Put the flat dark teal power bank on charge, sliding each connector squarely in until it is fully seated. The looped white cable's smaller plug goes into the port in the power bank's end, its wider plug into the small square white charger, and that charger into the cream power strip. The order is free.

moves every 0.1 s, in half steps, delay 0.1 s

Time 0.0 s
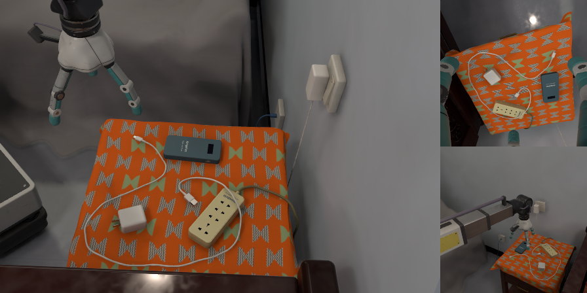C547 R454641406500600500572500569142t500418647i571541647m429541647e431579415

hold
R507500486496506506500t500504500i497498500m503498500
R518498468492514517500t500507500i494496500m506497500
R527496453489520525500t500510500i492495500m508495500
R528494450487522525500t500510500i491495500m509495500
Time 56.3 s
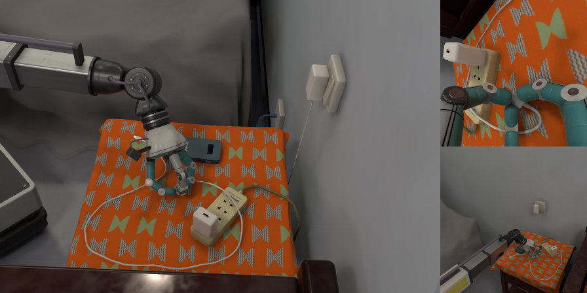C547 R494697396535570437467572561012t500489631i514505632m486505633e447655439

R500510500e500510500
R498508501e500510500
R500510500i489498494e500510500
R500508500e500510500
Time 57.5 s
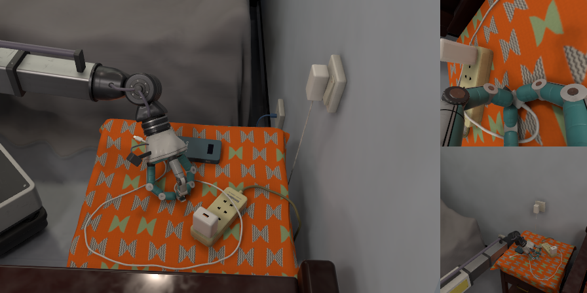C547 R493702396535570437467572561010t500491630i514505632m486504632e447659439

Rm510499495
hold
hold
hold
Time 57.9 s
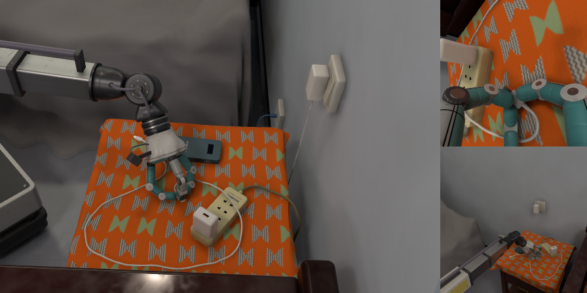C547 R494702396535570437467572561010t500491629i514504632m486504632e447659439

hold
hold
hold
hold
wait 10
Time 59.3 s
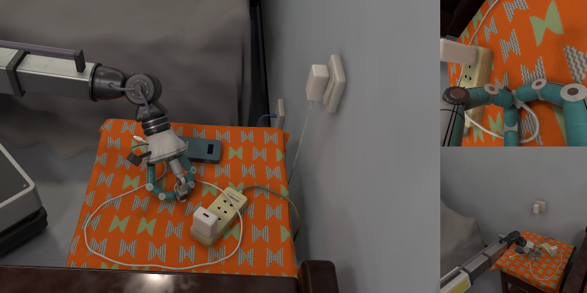C547 R493702396535570437467572561010t500491629i514504632m486504632e447659439

hold
hold
hold
hold
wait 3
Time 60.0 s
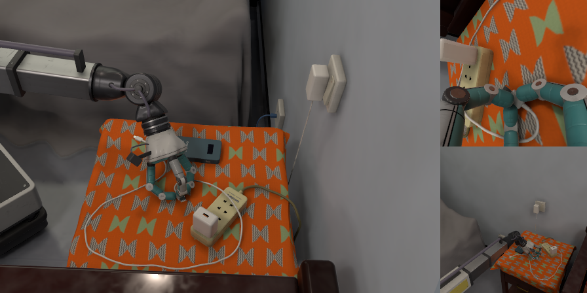C547 R493702396535570437467572561009t500491629i514504632m486503632e447659439

hold
hold
hold
hold
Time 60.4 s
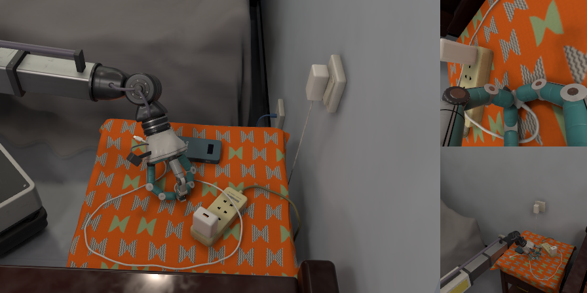C547 R494702396535570437467572561009t500491629i514504632m487503632e447659439

hold
hold
hold
hold
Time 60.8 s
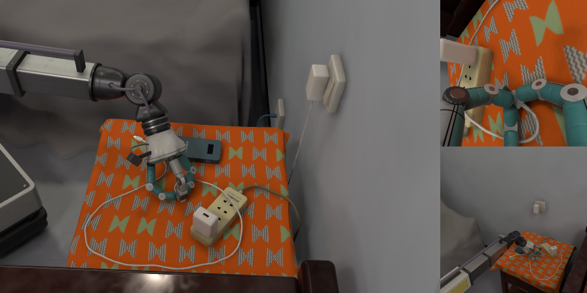C547 R493702396535570437467572561009t500491629i514504632m487503632e447659439

hold
hold
hold
hold
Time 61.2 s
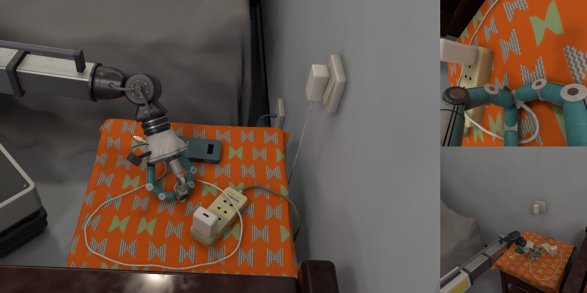C547 R493702396535570437467572561009t500491629i514504632m487503631e447659439

hold
hold
hold
hold
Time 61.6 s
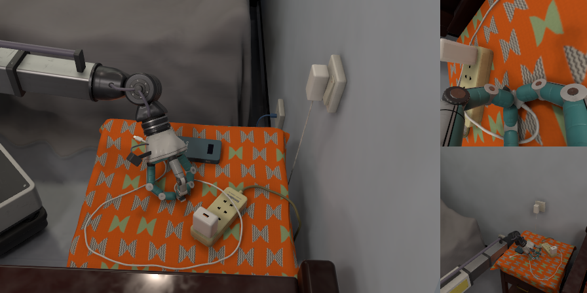C547 R493702396535570437467572561009t500491629i514504632m487503631e447659439

hold
hold
hold
hold
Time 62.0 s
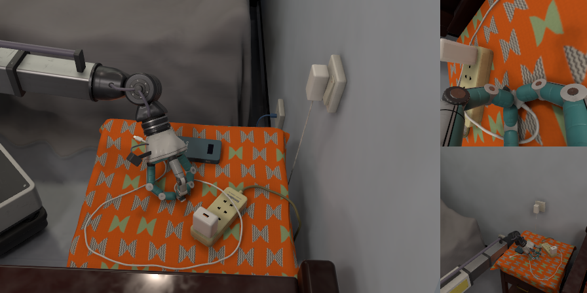C547 R493702396535570437467572561008t500491629i514504632m488503631e447659439

hold
hold
hold
hold
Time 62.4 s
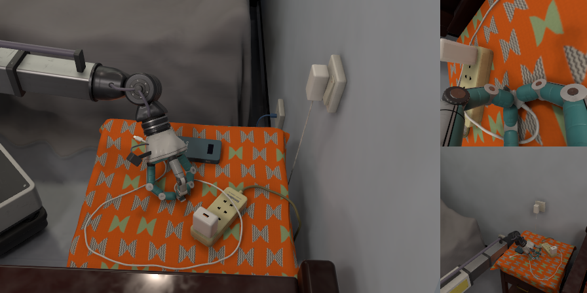C547 R494702396535570437467572561008t500491629i514504632m488503631e447659439

hold
R500502500
R500504500
R500506500
R500506500
R500504500t500501500i489497494m509499496
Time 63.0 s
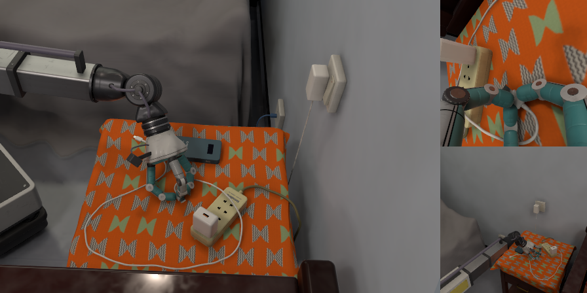C547 R494702396535570437467572561008t500491629i514504632m488503631e447660439

hold
R500500500
Rt500501500i489499494m510500496
Rt500501500
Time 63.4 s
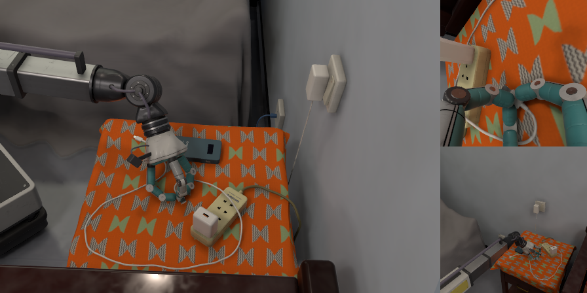C547 R493703396535570437466572561008t500492629i514503632m487502631e447660439

Rt500501500i488499494
Rt500501500m510500495
hold
Rt500501500i488498494
